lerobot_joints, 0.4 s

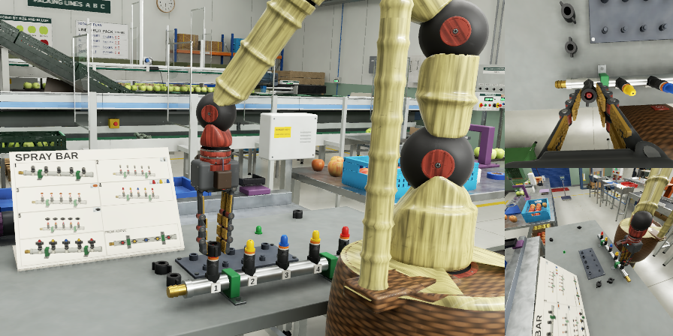R joints -43 -2 38 109 0 35 -136, 345 297 979, 0 0 -100, -1 -100 0, 32. Torso joints 265. Base. Camera -601 763 1337, 85 -50 -18, -50 -87 4
{"j1.pos": -43.4, "j2.pos": -1.6, "j3.pos": 38.0, "j4.pos": 109.0, "j5.pos": -0.2, "j6.pos": 34.6, "j7.pos": -135.9, "grip.pos": 24, "t1.pos": 265.3, "forward.pos": 0.0, "left.pos": 0.0, "turn_left.pos": 0.0}

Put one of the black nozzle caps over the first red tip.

{"j1.pos": -43.3, "j2.pos": -0.4, "j3.pos": 39.0, "j4.pos": 108.6, "j5.pos": -0.3, "j6.pos": 32.7, "j7.pos": -135.9, "grip.pos": 1, "t1.pos": 265.4, "forward.pos": 0.2, "left.pos": 0.0, "turn_left.pos": 0.0}
